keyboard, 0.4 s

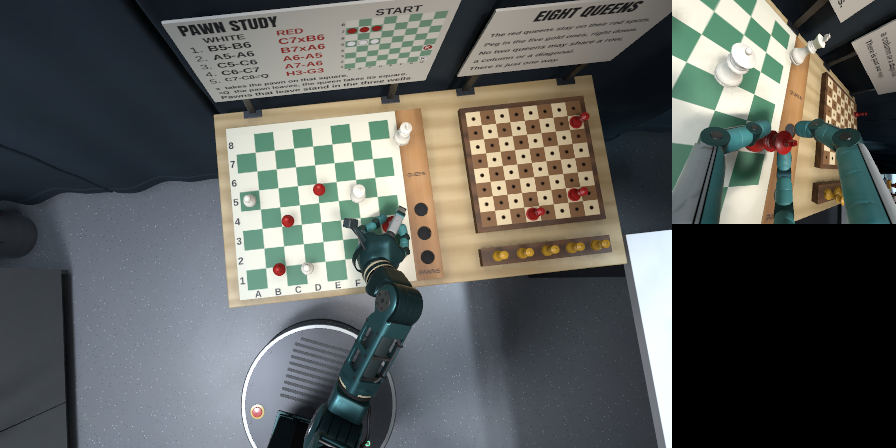R 126 948 124, 36 64 68, 92 -38 -13, 33, tips 0 -26 152, 20 12 152, -21 12 152. Base. Camera 1015, 0 99 12, 100 0 0

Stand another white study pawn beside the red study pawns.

> a2 r6 s4 thumb 0 5 0 index -4 -2 0 middle 5 -3 0
